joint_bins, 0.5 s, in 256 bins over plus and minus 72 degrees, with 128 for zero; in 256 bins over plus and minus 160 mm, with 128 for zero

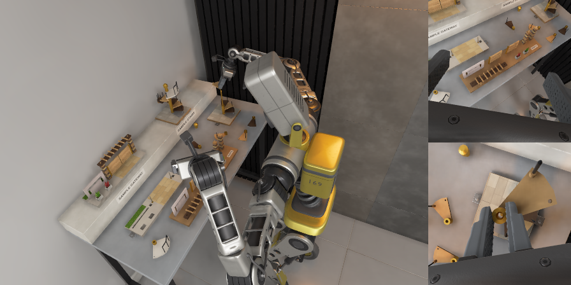R joints 97 62 -85 67 -80 77 -25, 570 -425 216, 39 23 -89, 50 -87 0, 16. L joints 56 102 12 109 -40 92 -6, 249 313 510, 59 -56 -58, -72 -70 -6, 110. Torso joints 424. Base. Camera -150 780 1153, 41 -59 -70, -88 -46 -12

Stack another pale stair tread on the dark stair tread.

123 129 127 130 128 122 128 0 128 128 128 128 128 128 128 255 128 128 128 128
